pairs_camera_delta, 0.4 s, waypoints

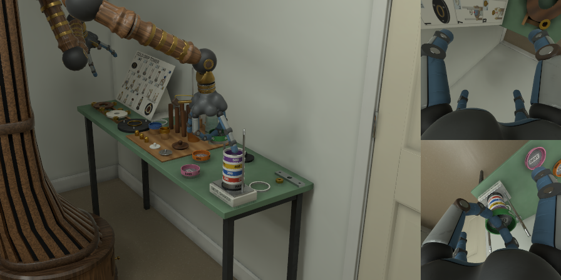R 2 -5 1902, 8 89 45, 75 -35 56, 0, tips 0 -8 162, 115 0 177, -1 9 162, -119 0 176. L -620 -437 2958, 18 56 81, 12 81 -58, 195, tips 0 110 179, 110 0 179, 0 -110 179, -110 0 179. Base. Camera 951, 0 -93 -37

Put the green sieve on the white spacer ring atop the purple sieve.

R: position x=+49 y=+25 z=+27 rotation rx=-0.5 ry=+4.2 rz=+1.3 thumb thumb_x=+0 thumb_y=+6 thumb_z=-5 index index_x=+0 index_y=+0 index_z=+0 middle middle_x=+0 middle_y=-10 middle_z=-9 ring ring_x=+0 ring_y=+0 ring_z=+0 | L: position x=+0 y=+0 z=+1 | base forward=+0 left=+0 turn_left=+0.0
